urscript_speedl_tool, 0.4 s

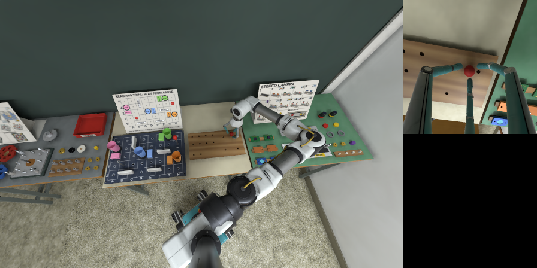R 216 985 520, 0 100 0, 97 0 -24, 41, tips 0 -27 199, 24 14 199, -23 13 199. Base. Head -36 62. Camera 1029, 0 89 46, 100 0 0

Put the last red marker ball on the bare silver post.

speedl(in_tool([-0.001, 0.000, 0.001, 0.00, 0.00, 0.00]), a=5)
rq_move(201)
set_thumb([0.000, 0.010, 0.000])
set_index([-0.007, -0.005, 0.000])
set_middle([0.007, -0.005, 0.000])
set_base([0.000, 0.000, 0.000])
set_head([0.00, 0.00])
